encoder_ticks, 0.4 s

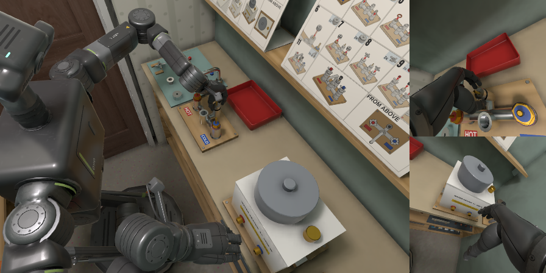R joints 88 82 -59 138 -102 86 -125, 362 -293 237, 0 0 -100, 100 0 0, 96, tips 15 -12 123, 21 106 124, 4 106 125, -13 107 122, -28 104 102. L joints 97 51 -102 115 51 -87 104, 495 249 95, 1 -1 -100, -82 -57 0, 35, tips 15 -22 125, 24 -72 125, 6 -72 125, -10 -40 66, -21 -39 59. Torso joints 258. Base. Camera 347 -406 834, 8 56 -82, 99 -17 -2
3051,2981,1373,3623,883,3030,630,96,15,-12,123,21,106,124,4,106,125,-13,107,122,-28,104,102,3147,2625,889,3359,2624,1053,3229,35,15,-22,125,24,-72,125,6,-72,125,-10,-40,66,-21,-39,59,258,0,0,2048

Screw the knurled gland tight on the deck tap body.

3049,2982,1371,3623,882,3027,630,96,15,-12,123,21,106,124,4,106,125,-13,107,122,-28,104,102,3174,2442,851,3137,2876,816,3708,25,15,-28,125,24,-67,125,6,-67,125,-10,-40,66,-21,-39,59,258,0,0,2048
